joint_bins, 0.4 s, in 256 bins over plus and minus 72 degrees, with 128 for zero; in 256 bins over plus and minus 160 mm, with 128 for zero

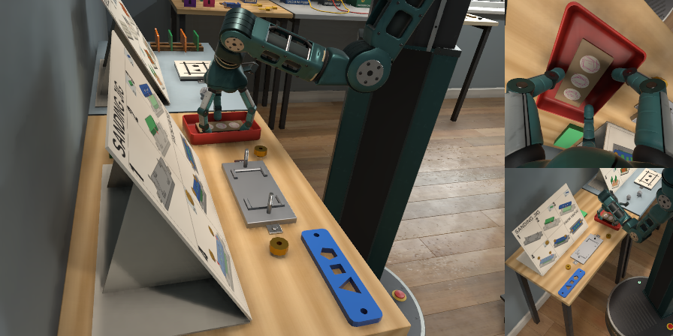R joints 76 13 96 -38 -94 -115, 109 -394 31, 0 0 -100, 86 52 0, 82, tips 0 -50 152, 42 24 153, -42 24 152. Torso joints 723. Base. Camera 949 -176 432, -85 -14 -51, -21 97 9

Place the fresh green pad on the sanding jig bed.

128 128 129 128 127 127 137 128 129 128 128 128 128 128 128 128 128 128 128 128
